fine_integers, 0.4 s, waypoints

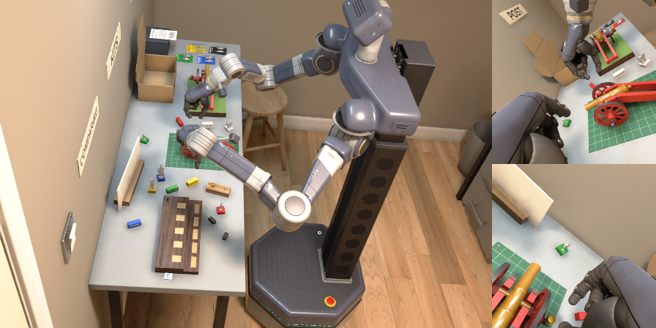R 533 -121 937, -2 0 -100, 100 0 -2, 11, tips 15 28 124, 15 66 125, 6 43 74, -10 40 66, -21 39 59. L 530 122 995, 6 -24 -97, -25 94 -24, 72, tips 15 12 123, 15 -106 124, 6 -43 75, -10 -40 66, -21 -40 59. Base. Camera 523 1370 2138, -10 -72 -69, -99 2 12
53309,-12112,93658,-22078,-22164,213,1126,1469,2840,12379,1537,6609,12512,616,4323,7390,-1013,4003,6631,-2124,3892,5948,53030,12243,99531,-4087,30640,-3813,7169,1509,1200,12308,1531,-10610,12350,609,-4328,7475,-982,-4009,6576,-2113,-3954,5899,0,0,0

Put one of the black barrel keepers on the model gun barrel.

53331,-13124,94143,-20514,-23937,-139,1095,1480,2910,12384,1524,6573,12503,578,4284,7364,-1018,4014,6627,-2091,3882,5953,52284,13629,98607,-4787,30569,-3434,5511,1510,58,12422,1532,-9281,12548,603,-4334,7456,-987,-3999,6574,-2084,-3958,5904,1,0,4
